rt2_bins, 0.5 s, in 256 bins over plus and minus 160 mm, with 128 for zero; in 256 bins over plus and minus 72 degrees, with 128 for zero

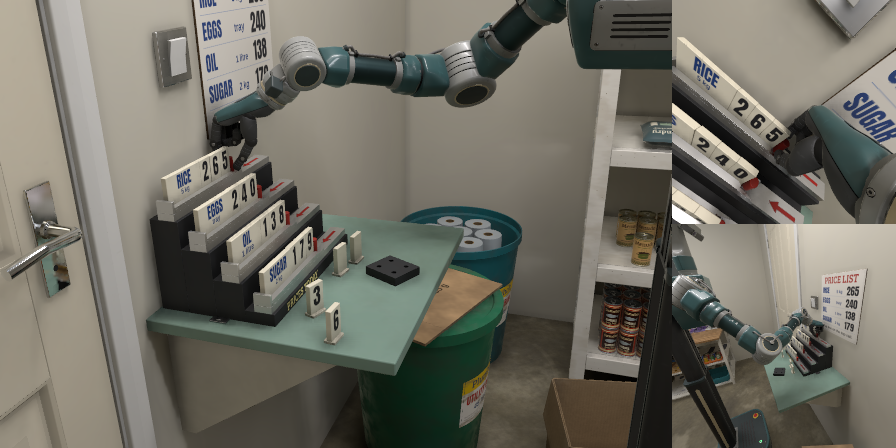R 664 -91 994, 18 3 -98, 98 11 18, 3, tips 15 36 123, 15 64 126, 7 45 63, -10 43 56, -22 42 51. Base. Camera 128 951 1331, 29 -88 -37, -95 -30 -4

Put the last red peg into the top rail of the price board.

0 130 128 134 128 128 128 211 128 118 129 128 131 128 128 127 133 128 127 133 128 126 133 128 128 128
